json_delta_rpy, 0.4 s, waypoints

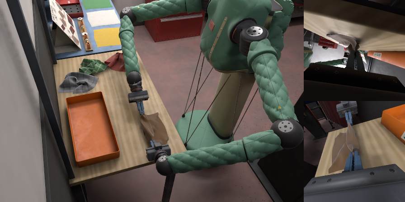R 662 241 899, 3 90 -44, 100 -3 0, 3. L 666 454 898, -4 -90 -44, 100 -4 0, 3. Base. Camera 966 1176 2011, -25 -65 -72, -95 31 5

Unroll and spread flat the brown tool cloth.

{"right": {"position": {"x": -0.1, "y": 0.8, "z": -13.8}, "rotation": {"roll": -2.4, "pitch": -0.1, "yaw": -0.4}, "grip": 0.05}, "left": {"position": {"x": -0.2, "y": 0.0, "z": -14.1}, "rotation": {"roll": 2.6, "pitch": -0.3, "yaw": 0.0}}}
